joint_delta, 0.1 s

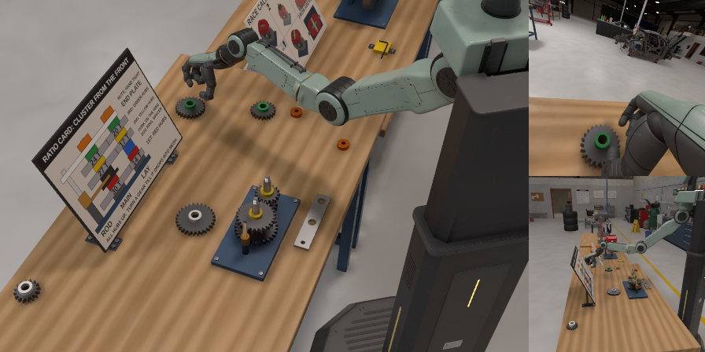R joints -34 42 54 11 -57 11, 683 495 58, -14 27 -95, 89 45 0, 25, tips 22 26 129, 22 87 130, 8 53 89, -13 49 79. Torso joints 655. Base. Camera -917 623 1464, 65 -14 -75, -20 -98 0

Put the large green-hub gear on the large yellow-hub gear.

R498502490500508501501t500500500m500500500r500500500 B500500500
